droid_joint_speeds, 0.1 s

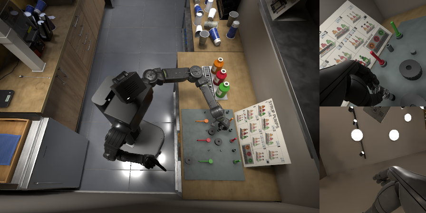R joints -20 14 -2 138 28 50 -29, 353 -245 372, 80 -18 57, -57 3 82, 81, tips 13 -10 103, 18 89 104, 3 90 105, -11 90 102, -24 88 86. L joints 79 42 -94 84 52 -53 57, 640 211 92, 0 0 -100, -100 -1 0, 14, tips 12 -23 104, 20 -51 105, 5 -50 105, -8 -34 49, -18 -33 44. Torso joints 772. Base. Camera 396 -308 1275, -19 37 -91, 91 42 -1

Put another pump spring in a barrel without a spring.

[0.00, 0.00, 0.00, 0.00, 0.00, 0.00, 0.00, 0.00, 0.000, 0.000, 0.000, 0.000, 0.000, 0.000, 0.000, 0.000, 0.000, 0.000, 0.000, 0.000, 0.000, 0.000, 0.000, 0.05, 0.14, -0.02, 0.15, -0.04, -0.03, 0.06, 1.00, 0.000, 0.000, 0.000, 0.000, 0.000, 0.000, 0.000, 0.000, 0.000, 0.000, 0.000, 0.000, 0.000, 0.000, 0.000, 0.000, 0.000, 0.000, 0.00]
